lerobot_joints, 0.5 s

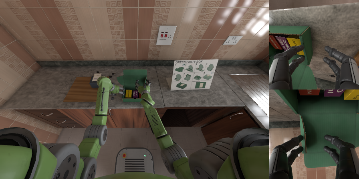R joints -20 -26 52 74 -22 -34 -49, 642 -65 1050, 96 8 -26, -7 100 2, 56, tips 18 -37 147, 18 36 147, -18 36 147, -18 -40 147. L joints 1 -6 52 65 49 -111 -54, 588 144 965, 33 -23 -91, 8 97 -22, 56, tips 18 36 147, 18 -36 147, -18 -35 146, -18 36 147. Torso joints 793. Base. Head 0 52. Camera 105 0 1633, 62 0 -79, 0 -100 0
{"right_j1.pos": -19.6, "right_j2.pos": -26.0, "right_j3.pos": 52.5, "right_j4.pos": 74.1, "right_j5.pos": -21.9, "right_j6.pos": -34.3, "right_j7.pos": -48.6, "right_grip.pos": 45, "right_thumb_x.pos": 18.4, "right_thumb_y.pos": -36.7, "right_thumb_z.pos": 146.9, "right_index_x.pos": 18.4, "right_index_y.pos": 35.7, "right_index_z.pos": 146.5, "right_middle_x.pos": -18.4, "right_middle_y.pos": 35.5, "right_middle_z.pos": 146.6, "right_ring_x.pos": -18.4, "right_ring_y.pos": -40.3, "right_ring_z.pos": 147.2, "left_j1.pos": 0.7, "left_j2.pos": -6.3, "left_j3.pos": 51.9, "left_j4.pos": 65.2, "left_j5.pos": 49.4, "left_j6.pos": -110.6, "left_j7.pos": -54.4, "left_grip.pos": 44, "left_thumb_x.pos": 18.1, "left_thumb_y.pos": 35.8, "left_thumb_z.pos": 146.5, "left_index_x.pos": 18.4, "left_index_y.pos": -35.8, "left_index_z.pos": 146.6, "left_middle_x.pos": -18.4, "left_middle_y.pos": -35.3, "left_middle_z.pos": 146.3, "left_ring_x.pos": -18.4, "left_ring_y.pos": 35.8, "left_ring_z.pos": 146.6, "t1.pos": 793.1, "forward.pos": 0.0, "left.pos": 0.0, "turn_left.pos": 0.0, "pan.pos": 0.1, "tilt.pos": 51.9}

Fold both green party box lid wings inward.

{"right_j1.pos": -15.7, "right_j2.pos": -35.5, "right_j3.pos": 54.0, "right_j4.pos": 81.9, "right_j5.pos": -22.1, "right_j6.pos": -34.4, "right_j7.pos": -49.7, "right_grip.pos": 44, "right_thumb_x.pos": 18.4, "right_thumb_y.pos": -35.9, "right_thumb_z.pos": 146.8, "right_index_x.pos": 18.4, "right_index_y.pos": 36.2, "right_index_z.pos": 146.5, "right_middle_x.pos": -18.4, "right_middle_y.pos": 36.2, "right_middle_z.pos": 147.1, "right_ring_x.pos": -18.4, "right_ring_y.pos": -35.7, "right_ring_z.pos": 146.4, "left_j1.pos": -0.1, "left_j2.pos": -6.4, "left_j3.pos": 50.8, "left_j4.pos": 65.3, "left_j5.pos": 47.3, "left_j6.pos": -109.3, "left_j7.pos": -54.7, "left_grip.pos": 46, "left_thumb_x.pos": 18.1, "left_thumb_y.pos": 36.0, "left_thumb_z.pos": 146.6, "left_index_x.pos": 18.4, "left_index_y.pos": -38.8, "left_index_z.pos": 147.6, "left_middle_x.pos": -18.4, "left_middle_y.pos": -35.6, "left_middle_z.pos": 146.3, "left_ring_x.pos": -18.4, "left_ring_y.pos": 36.0, "left_ring_z.pos": 146.7, "t1.pos": 792.6, "forward.pos": 0.1, "left.pos": 0.0, "turn_left.pos": 0.0, "pan.pos": 0.1, "tilt.pos": 51.9}
